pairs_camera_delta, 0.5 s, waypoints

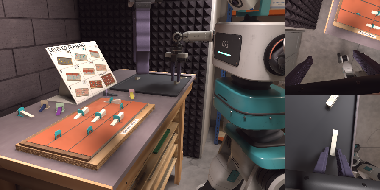R 206 -97 1414, 1 95 30, 88 14 -46, 25. L -5 -73 503, 0 95 31, -8 -31 95, 128. Base. Camera 1277, -1 -95 -31

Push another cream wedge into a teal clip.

R: position x=+0 y=+13 z=+4 rotation rx=+0.4 ry=-0.8 rz=+0.2 | L: position x=+0 y=+0 z=+0 | base forward=+1 left=+0 turn_left=+0.0
